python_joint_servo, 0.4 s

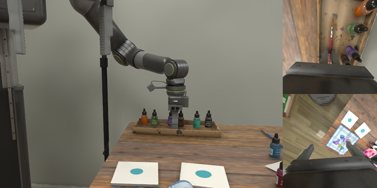R joints 61 -21 56 -5 -114 29, 596 70 281, 0 0 -100, 0 100 0, 110. L joints -5 42 85 42 -81 42, 355 507 20, 0 0 -100, -73 68 0, 11. Torso joints 813. Camera 932 -27 263, -82 55 -15, 56 83 0
right.servo_j([1.058, -0.372, 0.979, -0.083, -1.986, 0.502])
right.gripper.move(0.110)
left.servo_j([-0.091, 0.726, 1.477, 0.736, -1.410, 0.734])
left.gripper.move(0.011)
torso.move(0.813)

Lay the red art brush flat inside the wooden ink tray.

left.servo_j([-0.093, 0.731, 1.482, 0.742, -1.414, 0.737])
left.gripper.move(0.022)
